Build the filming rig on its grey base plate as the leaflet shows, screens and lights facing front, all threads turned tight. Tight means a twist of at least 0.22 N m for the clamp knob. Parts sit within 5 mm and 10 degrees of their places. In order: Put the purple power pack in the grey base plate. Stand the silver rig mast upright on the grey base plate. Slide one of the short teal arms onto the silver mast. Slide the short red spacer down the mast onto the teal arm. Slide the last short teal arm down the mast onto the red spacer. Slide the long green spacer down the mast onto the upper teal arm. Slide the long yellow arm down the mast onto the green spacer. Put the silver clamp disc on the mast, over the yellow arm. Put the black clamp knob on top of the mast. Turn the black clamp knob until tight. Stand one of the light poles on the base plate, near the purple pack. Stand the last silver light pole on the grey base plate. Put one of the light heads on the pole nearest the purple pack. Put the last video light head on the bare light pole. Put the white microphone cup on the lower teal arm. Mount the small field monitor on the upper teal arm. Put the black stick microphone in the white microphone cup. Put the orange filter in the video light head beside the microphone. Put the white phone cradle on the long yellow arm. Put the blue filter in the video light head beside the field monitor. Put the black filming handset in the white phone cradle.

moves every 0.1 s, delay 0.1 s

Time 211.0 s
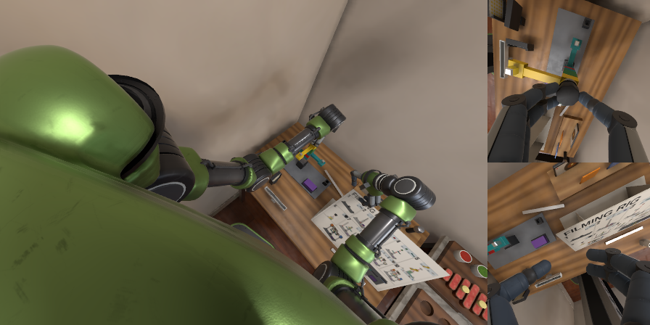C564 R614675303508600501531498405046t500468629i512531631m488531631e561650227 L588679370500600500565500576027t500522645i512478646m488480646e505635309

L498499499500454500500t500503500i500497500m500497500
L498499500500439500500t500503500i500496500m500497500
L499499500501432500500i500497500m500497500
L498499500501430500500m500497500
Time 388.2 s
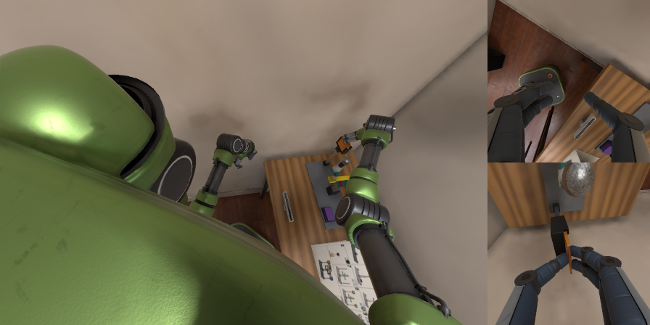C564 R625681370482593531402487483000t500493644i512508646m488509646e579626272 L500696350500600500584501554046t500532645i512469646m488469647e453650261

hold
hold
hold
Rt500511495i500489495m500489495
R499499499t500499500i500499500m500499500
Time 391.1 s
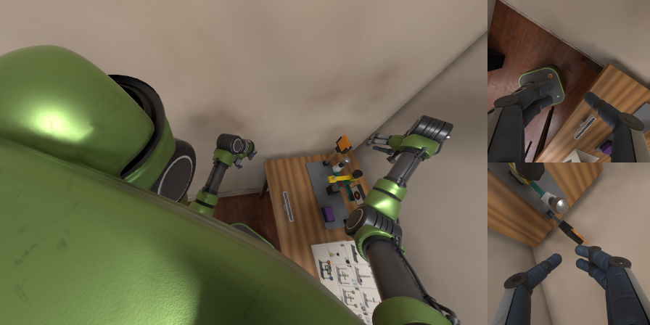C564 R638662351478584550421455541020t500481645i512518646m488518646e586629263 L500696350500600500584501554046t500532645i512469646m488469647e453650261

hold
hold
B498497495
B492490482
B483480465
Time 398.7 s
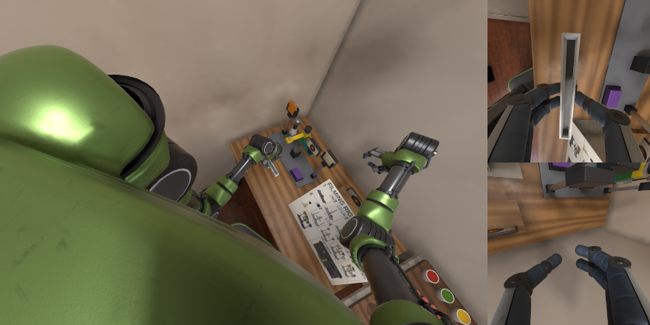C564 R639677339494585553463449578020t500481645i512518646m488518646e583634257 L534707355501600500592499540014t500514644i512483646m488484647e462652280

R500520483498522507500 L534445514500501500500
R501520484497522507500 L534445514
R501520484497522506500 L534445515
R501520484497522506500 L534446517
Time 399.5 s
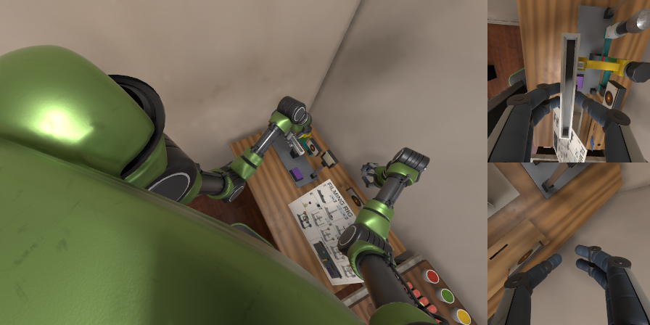C564 R640691329508588547516452586020t500481645i512518646m488518646e582637252 L558671368500600499592500538014t500514644i512483646m488484647e483646302

R500515487498517505500 L515490518t500478490i500520491
R500512490498514504500 L509498512
L504502506
R499502497500504501500 L502502503
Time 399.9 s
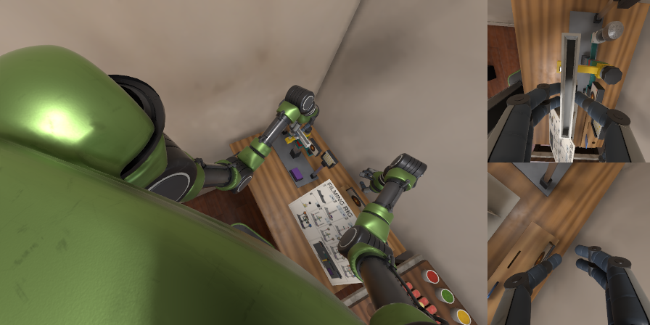C564 R640697325511589543534455583020t500481645i512518646m488518646e582638250 L563668374500600499593500538014t500514644i512483646m488484646e490642309

hold
L499500500
hold
hold
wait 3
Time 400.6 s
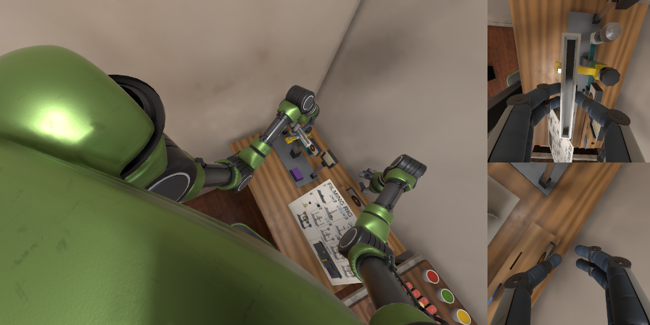C564 R641697324512589543537456582020t500481645i512518646m488518646e582638250 L564669375501600499593500538014t500515644i512483646m488484646e490641310

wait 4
L490505503500502501500
L481511507499503502500
L479512508499503503500
L484509507499503502500
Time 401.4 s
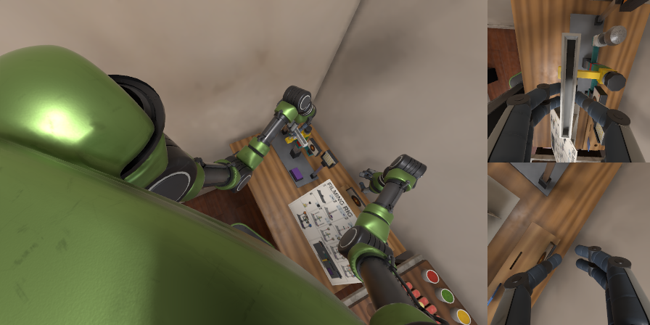C564 R641697324512589543537456582020t500481645i512518646m488518646e582638250 L561670376499600499593501536014t500515644i512483646m488484646e489642310

L491507504
L496508501
R499499499 L499509499
L499510499
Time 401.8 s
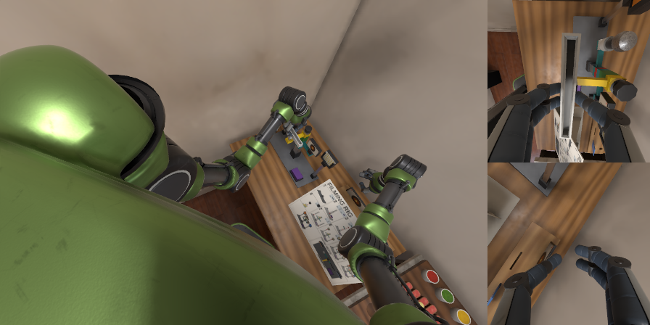C564 R641697324512589543537456582020t500481645i512518646m488518646e582638250 L558674378497600498594503534014t500515644i512483646m488484646e488642310

L499511499
L499511499
L499510499
L499508499
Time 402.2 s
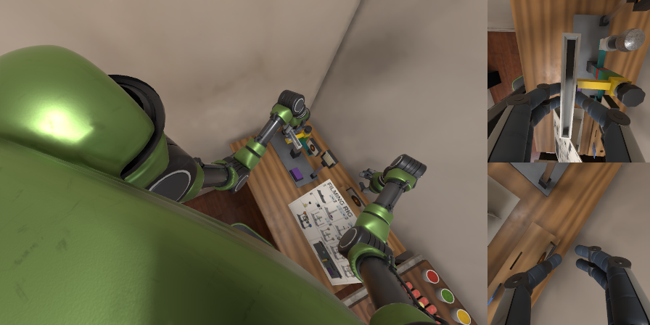C564 R641697324512589543537456582020t500481645i512518646m488518646e582638250 L557678378497600498594503534014t500515644i512483646m488484646e487643310

L499505499
hold
hold
hold
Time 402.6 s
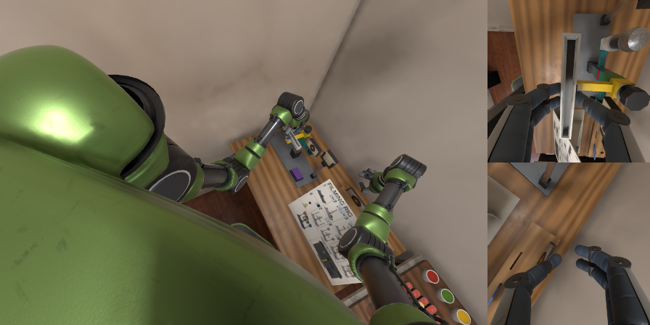C564 R641697324512589543537456582020t500481645i512518646m488518646e582638250 L557680378497600498594503534014t500515644i512483646m488484646e487643309

Rt500498500i500502500m500502500 Lt500489496i500511496m500511496
L499499499t500501500i500501500m500501500
Lt500501500i500499500m500499500
Lt500502500i500497500m500497500
Lt500503500i500496500m500496500
R499500498500501500500 L500498500t500509500i500492500m500491500
R501503490499504501500 L499492500t500509500
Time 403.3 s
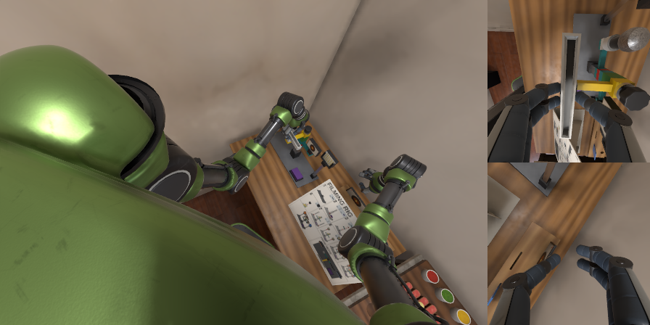C564 R641697324512589543537456582024t500479645i512520647m488520646e582638250 L557680378497600498594503534020t500518645i512480646m488481647e487643309

R503507479498508501500 L499485499i500496500m500495500
R506512466497512502500 L497478499
R508516456496516502500 L495474498500499500500
R510519449495519503500 L488475495500498500500
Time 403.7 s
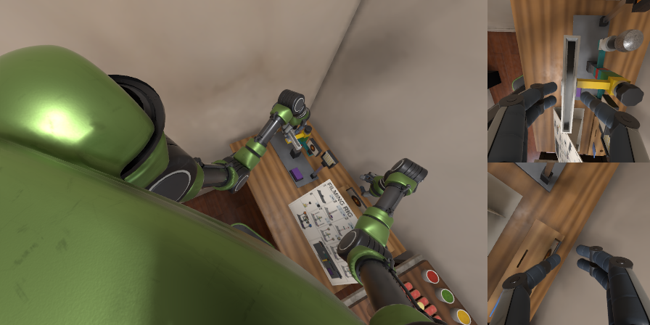C564 R642700318514590540544458579024t500479645i512520647m488520646e582640247 L557676378498600498594503534035t500526645i512474646m488474647e487642310

R511521444495521503500 L479481493500497500500
R511522443495522503500 L467491489500495500500
R511522442494522503500 L456501486499494500500
R511522442494522503500 L447509483499493500500
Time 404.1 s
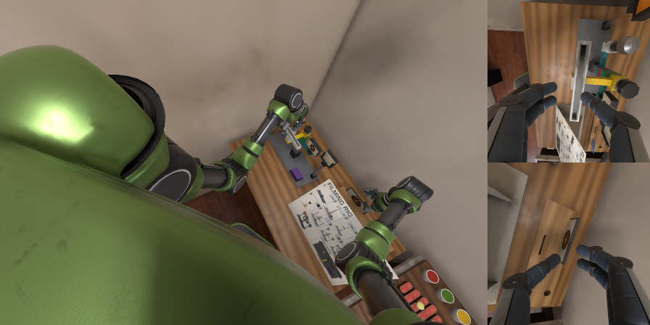C564 R646707300519593531563464569024t500479645i512520647m488520646e580643239 L551669376498600498593503537035t500527645i512474646m488474647e484644308

R512522442494522503500 L442515481500492500500
R511522445495521503500 L440518480500491500500
R510519449495520502500 L440518480500491501500
R508516458496516502500 L443517481500492501500
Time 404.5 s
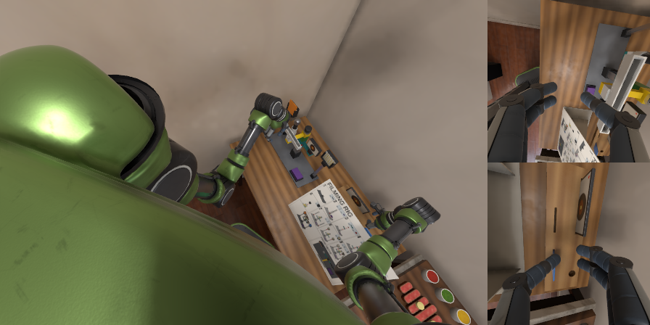C564 R650714282522595521579470554024t500479645i512520647m488520646e579645232 L535673371498600498590502544035t500527645i512474646m488474647e473649297

R506512468496512501500 L447516482500492501500
R504508479497508501500 L455513485500493500500
R502504488 L464511488500495500500
L477506492
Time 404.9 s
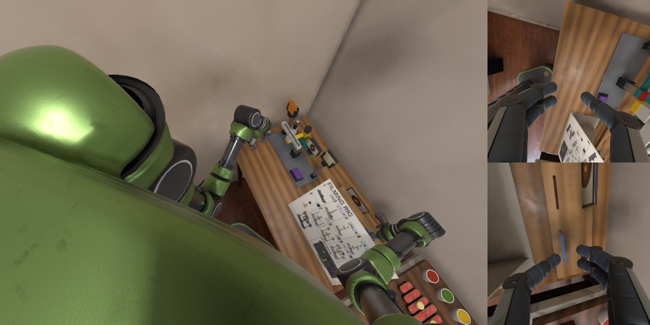C564 R653720268523597512588475539024t500479645i512520647m488520646e580645230 L514679365499600497584503554035t500527645i512474646m488474647e463652284

R499500498500501500500 L488503496
hold
hold
hold
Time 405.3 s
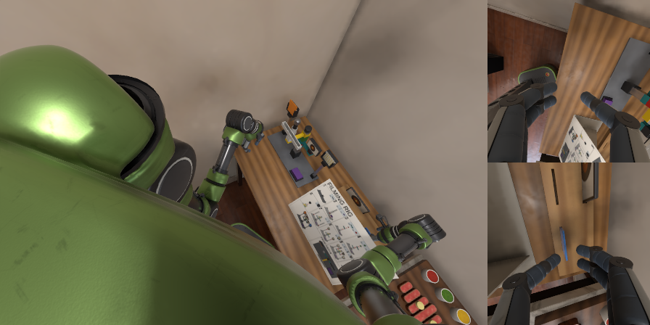C564 R653720267523597511589475537024t500479645i512520647m488520646e580645229 L509681363499600498583503556035t500527645i512474646m488474647e461652280

R501510501497500505500
R503520501495500510500
R504526502495501511500
R504525501496501508500
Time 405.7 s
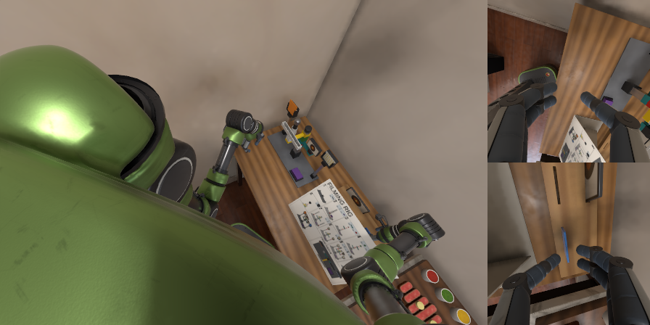C564 R654724267518598508590481538024t500479645i512520647m488520646e585643232 L509681363498600497583503556035t500527645i512474646m488474647e461652280

R502520500497500505500
R500514499499500502500 L499499499500499500500
R499507499
hold
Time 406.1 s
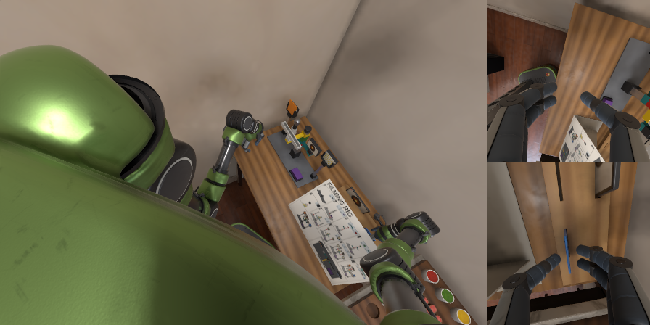C564 R654732267510599504592489538024t500479645i512520647m488520646e595637236 L508681363498600497583503556035t500527645i512474646m488474647e460652280

R499500500
hold
hold
hold
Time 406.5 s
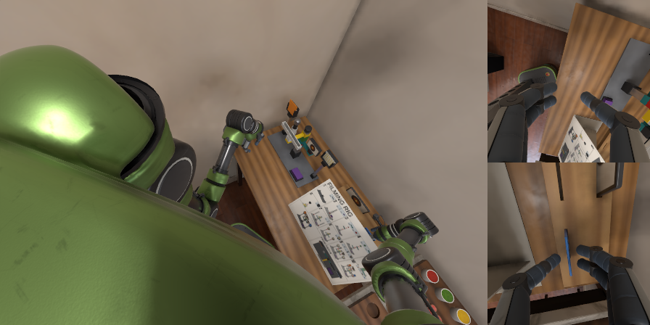C564 R655733267510599504592489538024t500479645i512520647m488520646e596636237 L509681363498600497582503556035t500527645i512474646m488474647e461652280

hold
Rt500504500i500496500m500496500
R499500499i500495500
Rt500504500m500495500
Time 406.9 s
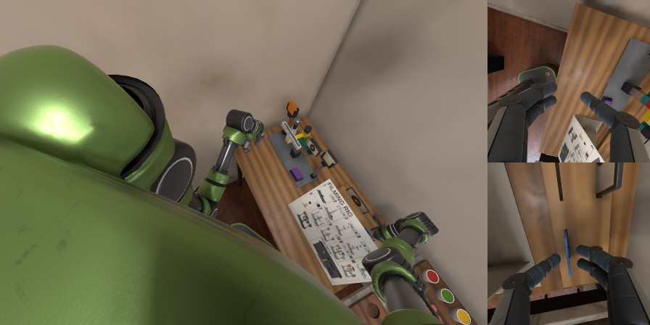C564 R654733267510599504592489538024t500479645i512520647m488520646e596636237 L509681363498600497582503556035t500527645i512474646m488474647e461652280

Rt500504500i500495500m500495500
Rt500504500i500495500m500495500
Rt500504500i500495500m500495500
Rt500504500i500495500m500495500
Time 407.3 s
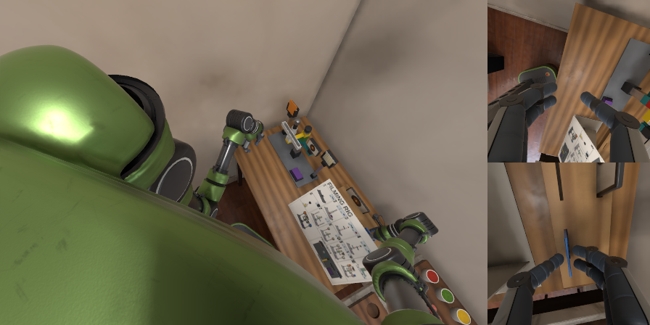C564 R655733267510599504592489538013t500484645i512514647m488514646e596636237 L509681363498600497582503556035t500527645i512474646m488474647e461652280

Rt500504500i500495500m500495500
Rt500504500i500495500m500495500
Rt500504500i500495500m500495500
Rt500504498i500497498m500497498
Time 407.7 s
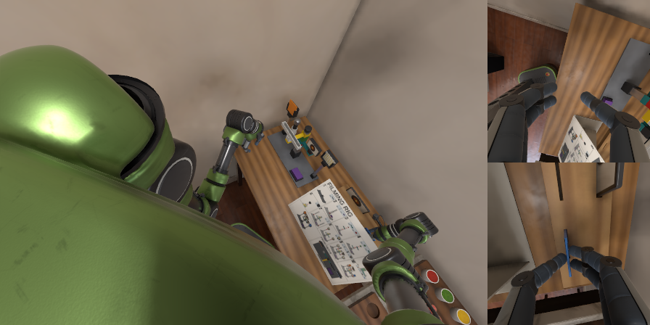C564 R655733267510599504592489538002t500489645i512508647m488508647e596636237 L509681363498600497582503556035t500527645i512474646m488474647e461652280

R499498500t500513493i500490495m500490495
R499492500t500522487i500483491m500483491
R499484500t500523486i500481490m500481490
R499475501500499500500t500522487
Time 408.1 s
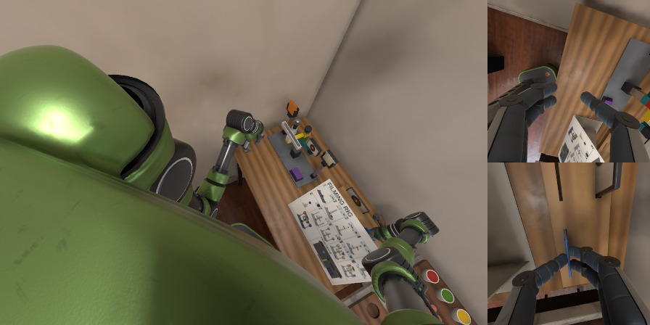C564 R655732267510599504592489538000t500491644i512507646m488507646e596636237 L509681363498600497582503556035t500527645i512474646m488474647e461652280

R501470503500498500500
R506468510501495499500t500521488
R512470518502491498500m500481490
R518474529504487497500
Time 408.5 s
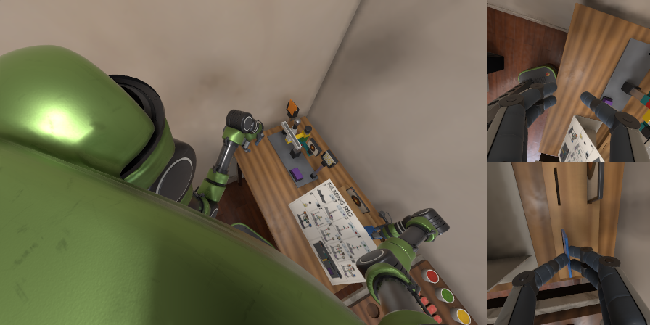C564 R656722270511599505590488541000t500492644i512507646m488507646e593639236 L509681363498600497582503556035t500527645i512474646m488474647e461652280

R522478537505483497500
R521481540506480497500
R517482540506478497500
R510482537506477497500
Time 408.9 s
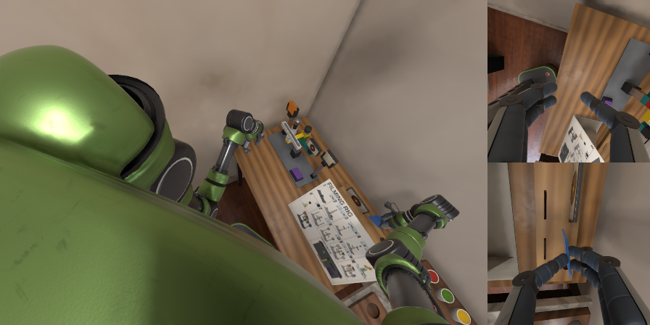C564 R663715282512598514580482558000t500492644i512507646m488507646e598633242 L509681363498600497582503556035t500527645i512474646m488474647e461652280

R504481534505477496500
R498481531505477496500
R494481529505476497500
R492481528504476498500
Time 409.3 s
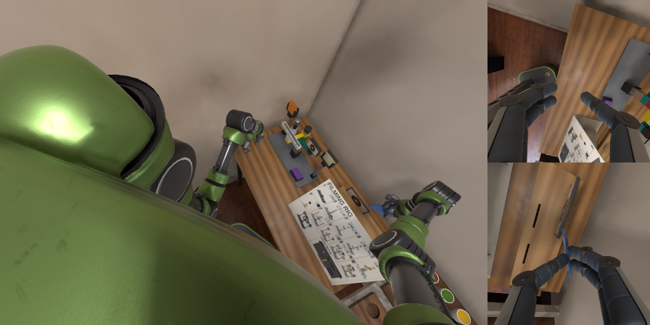C564 R665709294511597523560475576000t500492644i512507646m488507646e600630247 L509681363498600497582503556035t500527645i512474646m488474647e461652280

R490481527504476498500
R489481527504477498500
R488481526504477498500
R487480524503477498500 L499500499
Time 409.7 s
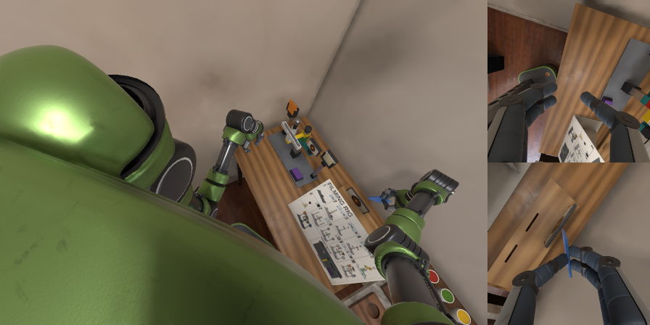C564 R663703303506595529539471587000t500492644i512507646m488507646e598630250 L509681363498600497582503556035t500527645i512474646m488474647e461652280

R486480523503476498500
R484480522503476499500
R484481521503476499500
R483481520502476499500
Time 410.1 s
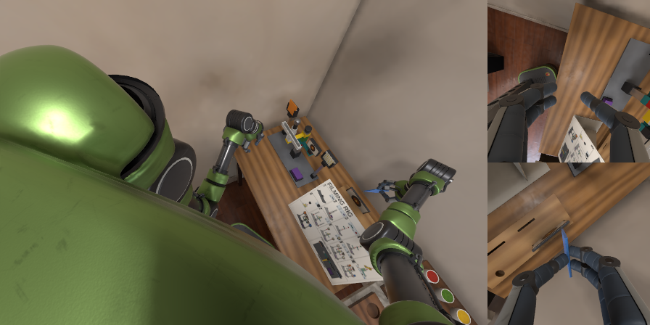C564 R657696312498594534509467594000t500492643i512507646m488507646e595630253 L509681363498600497582503556035t500527645i512474646m488474647e461652280

R482481519502476499500t500520489i500480489m500480489
R481481518502477499500
R481481517502477499500
R481481515502476499500
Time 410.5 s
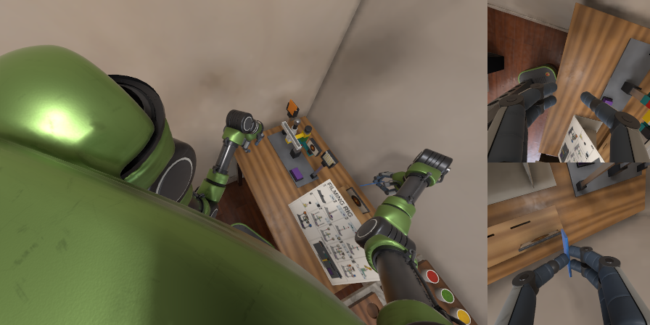C564 R651689319489593534482464592000t500492643i512507646m488507646e592630255 L509681363498600497582503556035t500527645i512474646m488474647e461652280

R480481514501476499500
R480481513501476498500
R480481513501476498500
R480481511501476498500
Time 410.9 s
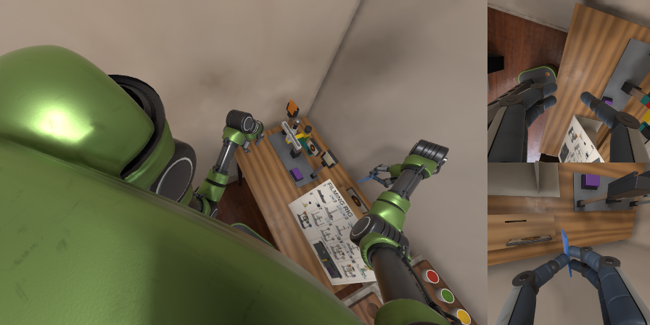C564 R645683324482593531456464582000t500492643i512507646m488507646e590631257 L509681363498600497582503556035t500527645i512474646m488474647e461652280

R480481510501476498500
R480481509501477498500
R479482508501477498500
R479482507501477497500
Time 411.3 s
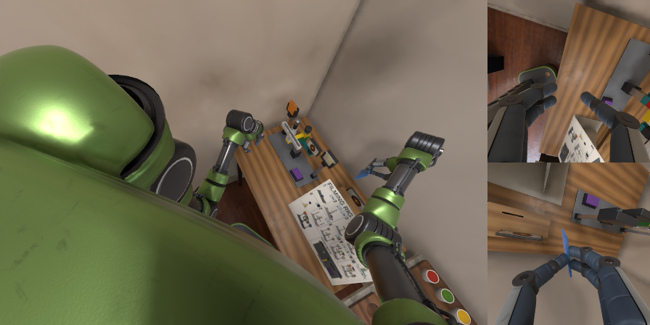C564 R639678328476593527436464568000t500492643i512507646m488507646e586632259 L509681363498600497582503556035t500527645i512474646m488474647e461652280

R480482506500476497500
R480481506500476497500
R481481505500476497500t500519490
R481482504500477496500
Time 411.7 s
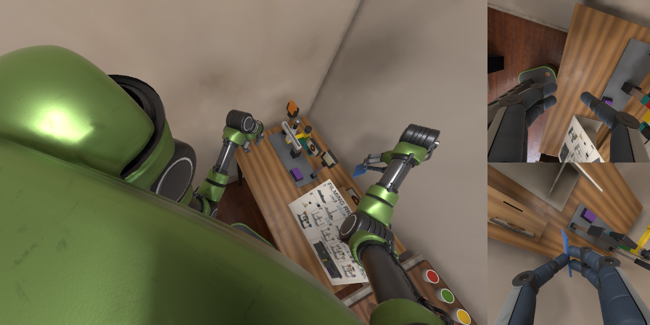C564 R631671331473594518417467544000t500492643i512507646m488507646e583633259 L509681363498600497582503556035t500527645i512474646m488474647e461652280

R481482504500477495500
R478482506500477495500
R476483508500477495500
R472484513500477495500
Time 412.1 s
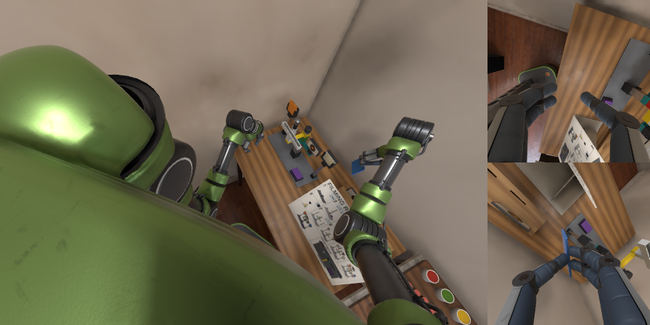C564 R624665333474596511406472519000t500492643i512507646m488507646e579634260 L509681363498600497582503556035t500527645i512474646m488474647e461652280

R470486518499477494500
R466487522499477493500
R464487525499477493500
R463488526500477493500
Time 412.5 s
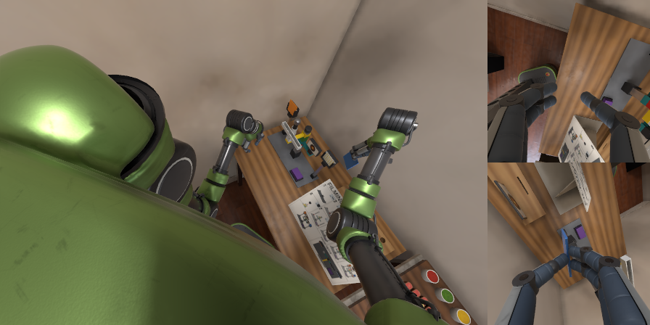C564 R614660339479598503402479493000t500492643i512507646m488507646e574634263 L509681363498600497582503556035t500527645i512474646m488474647e461652280

R464489526500478492500
R468493523500481492500
R473498519500484494500
R481504513500489496500
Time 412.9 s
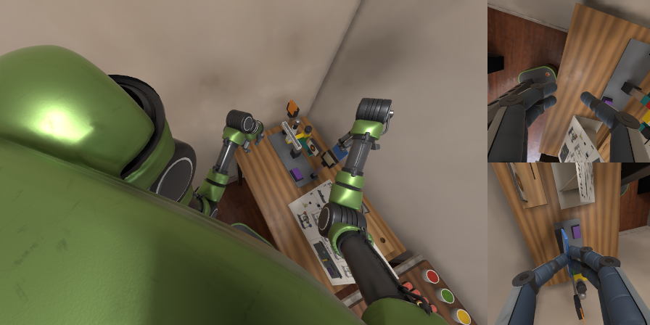C564 R603657348488599498406488468000t500492643i512507646m488507646e568633267 L509681363498600497582503556035t500527645i512474646m488474647e461652279

R488507507500493497500
R494507503
R498504501500498499500
hold
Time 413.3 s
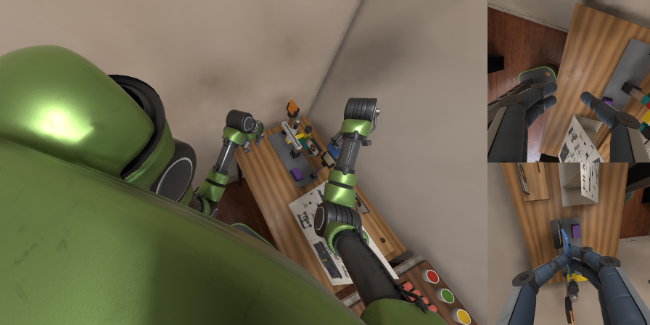C564 R598659351492600497409491460000t500492643i512507646m488507646e565633268 L509681363498600497582503556035t500527645i512474646m488474647e461652279

hold
hold
hold
hold
Rt500518491i500479488m500479488
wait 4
R500500498
hold
hold
R500499498
hold
hold
R505505495499500502500
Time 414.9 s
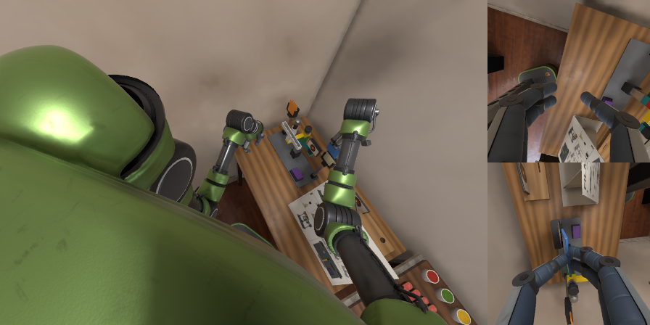C564 R599660351492600497409491460000t500492644i512506646m488507646e565633268 L509681363498600497582503556035t500527645i512474646m488474647e461652279

R510510493498501504500
R511512492497501505500
R508509494
R505507496
